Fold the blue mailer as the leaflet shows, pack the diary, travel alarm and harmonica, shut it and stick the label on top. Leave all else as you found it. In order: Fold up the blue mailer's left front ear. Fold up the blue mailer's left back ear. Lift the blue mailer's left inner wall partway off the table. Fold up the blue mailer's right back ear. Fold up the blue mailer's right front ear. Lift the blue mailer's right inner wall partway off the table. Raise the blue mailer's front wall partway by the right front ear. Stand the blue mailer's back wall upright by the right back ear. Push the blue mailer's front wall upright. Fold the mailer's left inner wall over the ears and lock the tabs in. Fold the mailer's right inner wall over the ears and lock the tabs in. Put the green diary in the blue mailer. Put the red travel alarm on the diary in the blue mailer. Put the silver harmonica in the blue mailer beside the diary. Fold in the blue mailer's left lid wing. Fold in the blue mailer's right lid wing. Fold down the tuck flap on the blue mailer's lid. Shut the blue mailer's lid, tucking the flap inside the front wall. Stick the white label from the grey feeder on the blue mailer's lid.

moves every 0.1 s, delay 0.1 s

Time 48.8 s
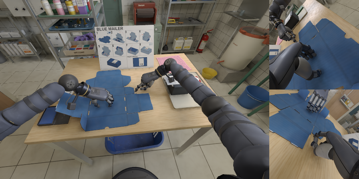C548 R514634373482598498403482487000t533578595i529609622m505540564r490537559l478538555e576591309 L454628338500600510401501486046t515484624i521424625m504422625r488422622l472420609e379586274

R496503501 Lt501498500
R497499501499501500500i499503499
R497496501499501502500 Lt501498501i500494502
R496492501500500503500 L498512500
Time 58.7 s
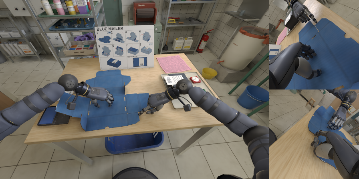C548 R521634330479598497403479487000t533578595i529615619m505540564r490537559l478538555e607598282 L454628338499600510401501486046t515483625i521422626m504422625r488422622l472420609e379586274

Ri500496502
Ri500496502 Lt499502500
R500500502501500498500 Li501494501
R499499502501500496500i500494502
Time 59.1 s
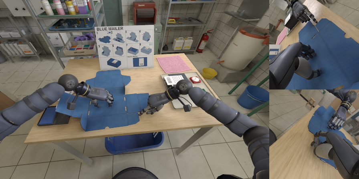C548 R521634330479598497403479487000t533578595i529613620m505540564r490537559l478538555e607598282 L454628338499600510401501486046t515483624i521422625m504422625r488422622l472420609e379586274

R495499501i500494502
R491500500i500494502
hold
R496502501 Li501494501
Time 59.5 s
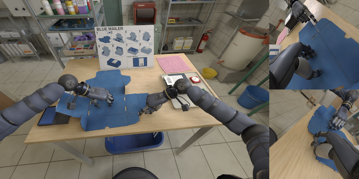C548 R519633330482598498403482487000t533578595i529606623m505540564r490537559l478538555e606598283 L454628338500600510401501486046t515484624i521423625m504422625r488422622l472420609e379586274

R497499501500500501500i500501500
R497495501499500502500
R496492501499500503500
R495491501499500504500i500504499 Li501493500
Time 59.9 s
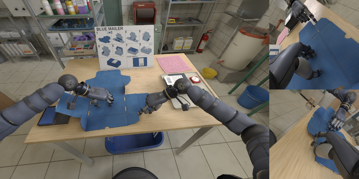C548 R518632330480598497403480487000t533578595i529603624m505540564r490537559l478538555e606598283 L454628338500600510401501486046t515484624i521423626m504422625r488422622l472420609e379586274

R493491501499500505500i500507498
R494492501499500504500i500509497
R504498502500500501500i500511496
R514507504501500496500i500511496
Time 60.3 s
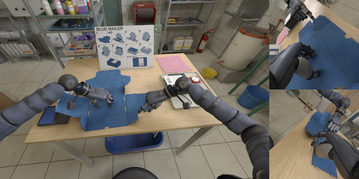C548 R516628329474597496404474487000t533578595i528604623m505540564r490537559l478538555e606599283 L454628338499600510401501486047t515484624i521423625m504422625r488422622l472420609e378586274

R513516504500500495500i500508497e506495498
R506519503500500497500i500502499
R501513502i500497501
R499506501 Li500495501
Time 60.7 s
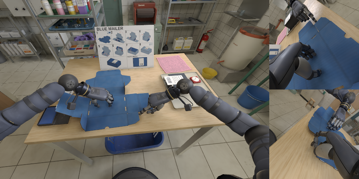C548 R521634330479598497403479487000t533578595i528613620m505540564r490537559l478538555e608597282 L454628338499600510401501486046t515484624i521422625m504422625r488422622l472420609e379586274

hold
hold
R494502501500500501500i501498501 Lt500501500
R489503500499500504500 Li501495501
R489500500499500507500
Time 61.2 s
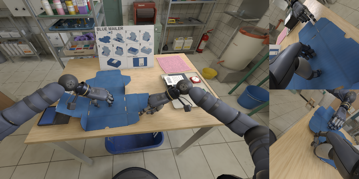C548 R520634330478598497403478487000t533578595i529611621m505540564r490537559l478538555e607598282 L454628338499600510401501486046t515484624i521423625m504422625r488422622l472420609e379586274

R491496500498500509500
R488490499498500508500i500504499
R483484499499500506500i500505499
R476482498500500502500 Lt500499500
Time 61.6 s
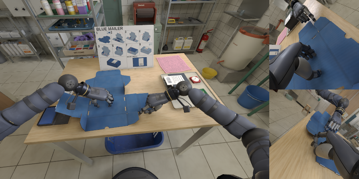C548 R516632329467594495407467487000t533578595i529601624m505540564r490537559l478538555e606600281 L454628338500600510401501486047t515485624i521424625m504422625r488422622l472420609e378586274

R470484497500500497500i500507498 Li501493501
R467488497501500490500i500506498 Lt500499500
R465493497502500485500i500506497 Li501494501
R466499497502500484500i500506497
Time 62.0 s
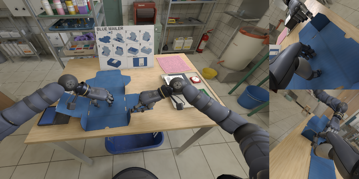C548 R505625328471596496405471487000t533578595i529607623m505540564r490537559l478538555e601600287 L454628338500600510401501486047t515484624i521423625m504422625r488422622l472420609e379586274

R470506497502501485500i500507497
R478512499502501488500
R485515500502500491500i500503498
R493511500501500495500i500502499 Lt500500501
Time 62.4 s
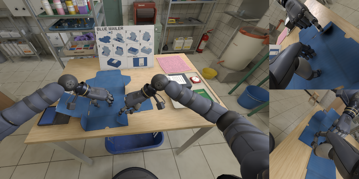C548 R494627326492600499401492487000t533578595i529614620m505540564r490537559l478538555e589599298 L454628338500600510401502486046t515484624i521422625m504422625r488422622l472420609e379586274

R498502501i500500499
R500486502499500501500
R503471502499500504500i501498500
R513462503499500506500i501500500
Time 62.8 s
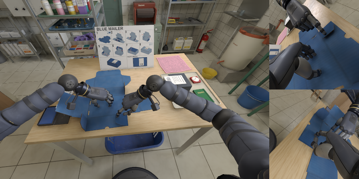C548 R492627326496600499401496487000t533578595i529614619m505540564r490537559l478538555e586598300 L454628338500600510401501486046t515484625i521422626m504422625r488422622l472420609e379586274

R525463506499500508500i500496502
R535477514499500507500 Li501495501
R541493522498500506500
R547503530498500505500
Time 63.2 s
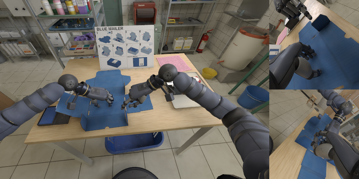C548 R501612328486599499402486487000t533578595i529611620m505540564r490537559l478538555e595594298 L454628338500600510401501486046t515483625i521422626m504422625r488422622l472420609e379586274

R550506534499500504500i500499501
R548507533
R545509530501501501500 Li500495500
R541517525506506501500
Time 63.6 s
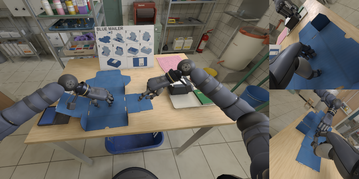C548 R521614341480598498403479487000t533578595i529610621m505540564r490537559l478538555e604592292 L454628338500600510401501486046t515484625i521423626m504422625r488422622l472420609e379586274

R538527521511511501500e524499473
R533532516514514501500 Lt500500499
R527530513514514501500
R515519508509509500500
